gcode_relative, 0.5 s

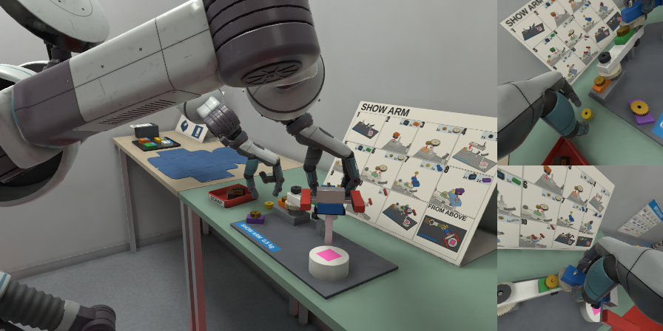R 741 -127 135, -2 -4 -100, 91 -42 0, 33, tips 22 31 153, 31 84 155, 4 84 155. L 669 152 46, 3 -1 -100, -98 17 -3, 24, tips 21 -27 153, 22 -90 154, 9 -54 93. Base. Camera 332 -915 458, 25 93 -28, 96 -26 -2

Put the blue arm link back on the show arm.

T1 G91 G1 X0.2 Y-0.7 Z13.6 A0.0 B0.0 C0.0 S51.9
T1 M100 (thumb) -0.1 -11.2 -0.2
T1 M100 (index) 0.1 11.8 0.3
T1 M100 (middle) 1.2 11.2 0.3
T2 G91 G1 X0.0 Y0.0 Z0.0 A0.0 B0.0 C0.0 S24.6
